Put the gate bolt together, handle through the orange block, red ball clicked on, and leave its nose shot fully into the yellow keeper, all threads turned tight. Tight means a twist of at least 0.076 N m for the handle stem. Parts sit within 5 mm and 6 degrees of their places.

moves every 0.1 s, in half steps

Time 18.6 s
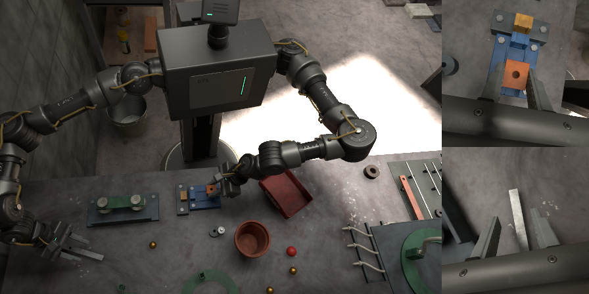C561 R411756287557581485474500403044e369693359 L512747339443582493489500599030e610669351

hold
hold
R504510499500502500500 L490504499496500501500
R510522496 L480512497490498501500
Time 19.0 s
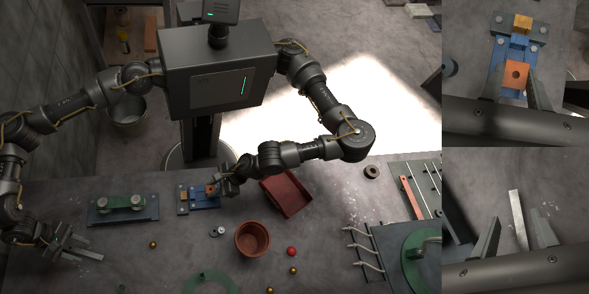C561 R412757287557581484474500404044e369693359 L511748339443582492489502599030e610670351

R514536494 L482528499483498500500
R517542494 L487538501477500497500
R516538496 L494536503483500497500
R514526497500500500460 L500524503
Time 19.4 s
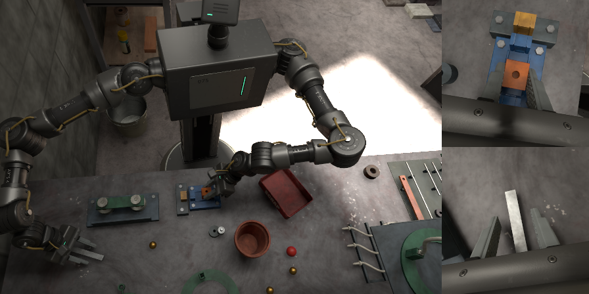C561 R415765286557581484473500404044e371697358 L508755339444581481488514598030e606676349

R507514499500500500460 L501514504500500500500
R503504500500500500460 L500506503503500500500
R499500501500500500460 L499502501510500501500
L500502500516500501500
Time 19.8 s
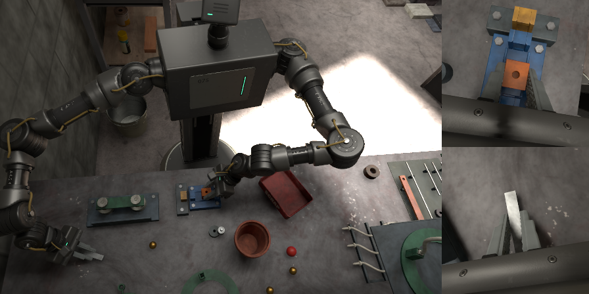C561 R415766286557581485474500404015e371698357 L508756339444581485488510599030e606678349

L501502499517500503500
L503502497516500504500
L501502499
L501502499503500500500
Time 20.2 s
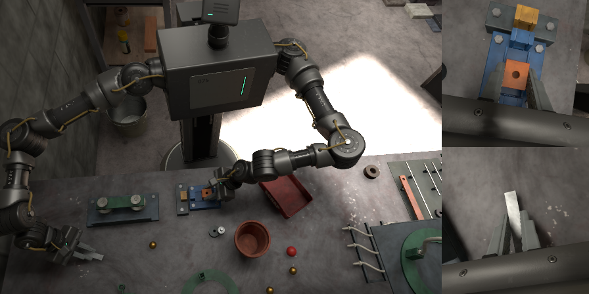C561 R415766286557581484474500404015e371698357 L509757339442581492488501599030e607679349

hold
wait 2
L500500500500500500516
hold
hold
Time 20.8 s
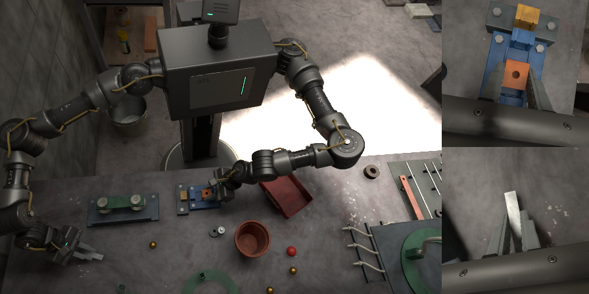C561 R415766286557581484474500404015e371698357 L509757338443582493488501599036e607679349

hold
hold
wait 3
R503482500e500502500 L507484501e504480501
R506460500e496486501 L513466501500500500514
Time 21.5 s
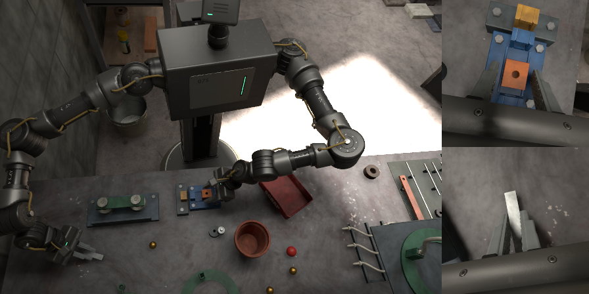C561 R416766286557581485474500404015e371698357 L509756338443582493488501599046e607678349

R516430504500498500500 L527444496500496500500
R528406511 L545432488500490503500
R545396517500494500500 L565434471500482503500
R557402519500494500500e497464497 L579448457500476503500
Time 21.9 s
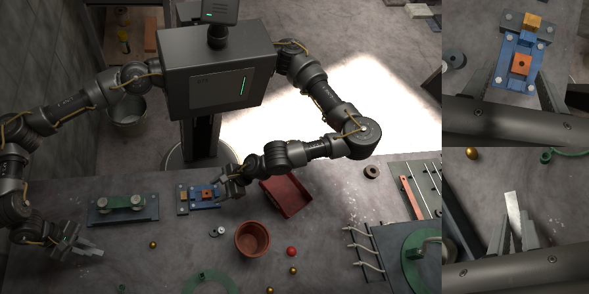C561 R421749288557581485475500403015e370692358 L518744335443581488481500598060e616668353

R574420525500492500500e500468494 L586456447500472503500
R586440535500492500500e501478490 L589464444499472501500
R596462542500492500500 L590472446499476501500
R601476543500492500500 L592480447499480501500
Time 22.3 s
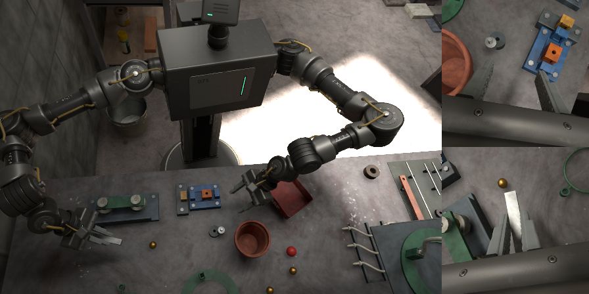C561 R435737293558581488479500402015e370688356 L534737325444580478464501593060e630663362

R605486545500492500500 L594488444499484501500
R604490543500492500500 L592496444499486501500e545502536
R605494545500492500500 L593502443500486503500e540504534
R605496545500492500500e539514449 L593508443500486500500e536506529
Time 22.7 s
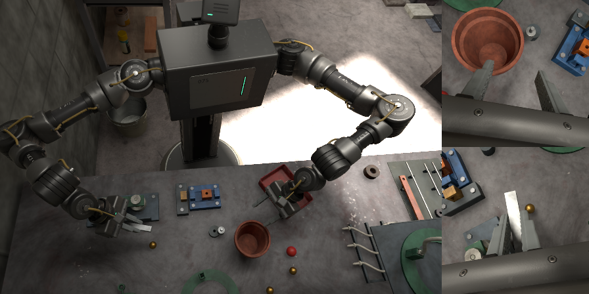C561 R460734303559581491485500401015e375691349 L556735312446579471452500588060e640664370

R604496546500492500500e546508445 L590520448500488500500e526516522
R602494545500492500500e553506440 L586534450499490501500e523526517
R602494545500492500500e559496437 L583546450499490501500
R604496543500492500500e572498433 L579556454500490500500
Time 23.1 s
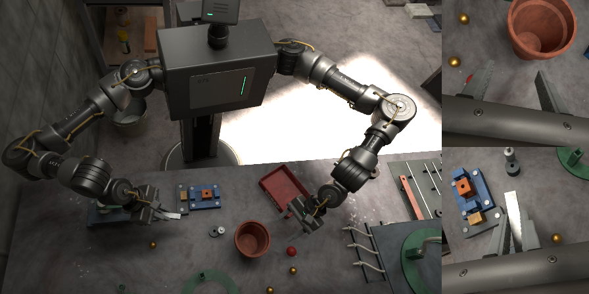C561 R482734313559580494491500400015e386692337 L574741301448579467445500584060e645669374

R605498545501492501500e579496432 L573558457500490500500
R604498543501492501500e590488432 L565556463500492500500
R604498543499492501500e599490434 L551546471497494500500
R604500543499492501500e604488440 L532530481497496500500
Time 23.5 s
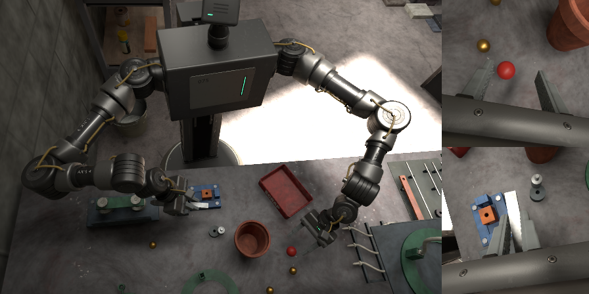C561 R501734321559581498495500400015e404691323 L587752294450579464441499581060e646676374

R604500543500492500500e606482447 L517514491
R602500542500492500500e610484454 L504504499500498500500
R602500542500492500500e621492462
R604502540500492500500e624498471
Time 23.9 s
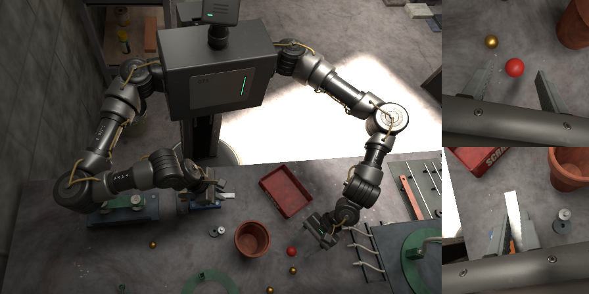C561 R526735331559581501502500400015e428689313 L590755292450578463440500580060e646678374

R604506540500492500500e623502481
R604512540500492500500e620508489
R601520538499494501500e617514498
R596532536499494501500e608522505
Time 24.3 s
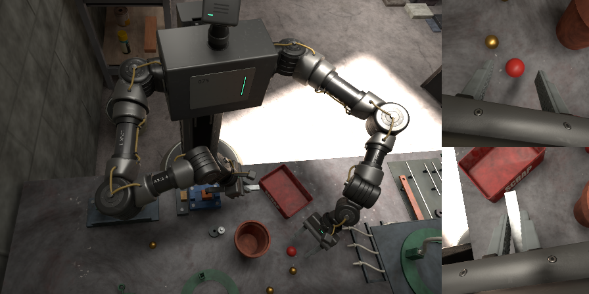C561 R548738339559581505508500400015e454691311 L590755292450578463440500580060e646677374

R589542532500494500500
R578548526
R557542517500498500500
R535532510
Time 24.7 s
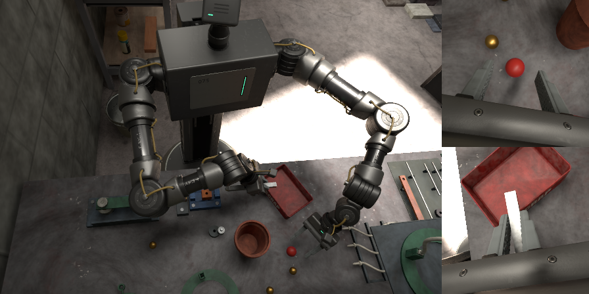C561 R565747345559580507511500401015e470699314 L590755292450578463440500580060e646677374

R516516504
hold
hold
hold
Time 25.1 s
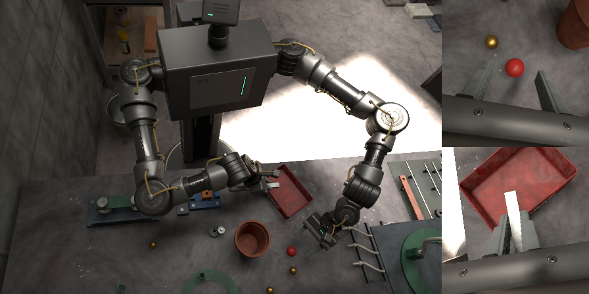C561 R568750346559580507511500401015e472701315 L590755292450578463440500580060e646677374

hold
R497498500500500503500
R492504500500498500500 L497506500
R480510497501498493500 L491518497
R469518495501500490500 L484534493501500499500
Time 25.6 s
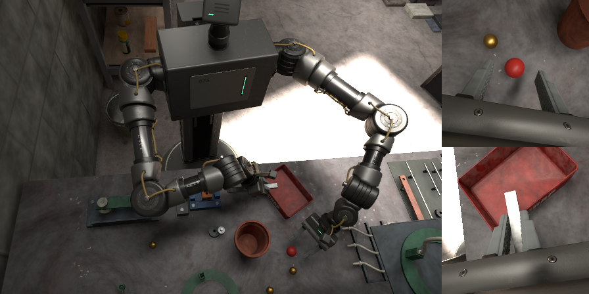C561 R565752345561579507512500401015e469703315 L589757292450578463440500580060e645679373

R459518493501500490500 L479546487
R458514495 L479546487
R460510497501498501500 L486538492
R465508499499498507500 L491524497499500499460
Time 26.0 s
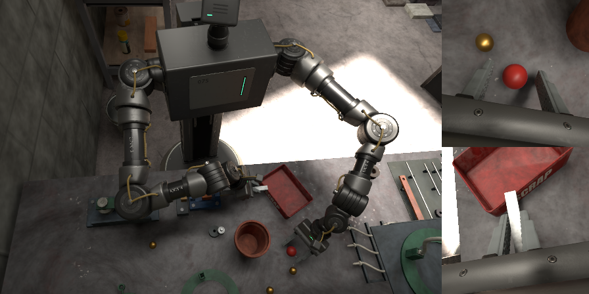C561 R557755344564577508512501401015e458709315 L585766289451579463440500580060e641684369

R463510497497500511500 L497510500499500499460
R455510495497500511500 L500502500500500500460
R445506493500500508500 L500500500500500500460
R438504492500500506500 L497500500500500500463
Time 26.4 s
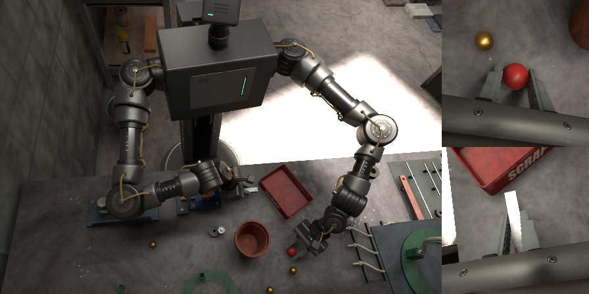C561 R547757343559581507512500401015e452707314 L585767289451579463440500580033e640685369

R436500493
R436500493
R438498495
R448498496500500503500
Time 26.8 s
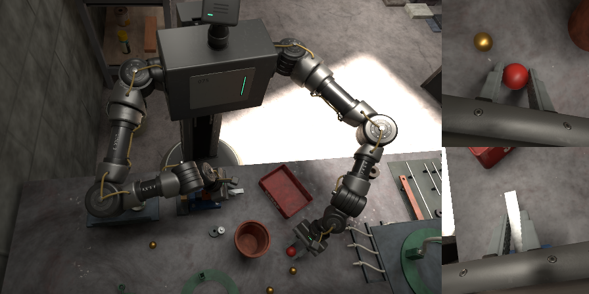C561 R534757341558581507512500401015e438707315 L585767289451579463440500580033e640685369

R462498496
R476498496
R490498499
hold
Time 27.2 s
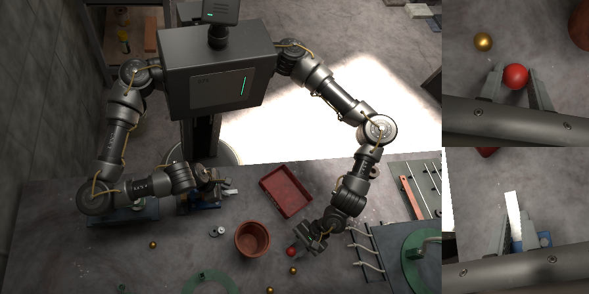C561 R529757341558581507512500401015e432706316 L585767289451579463440500580033e640685369

hold
R500500500500500500515
hold
hold
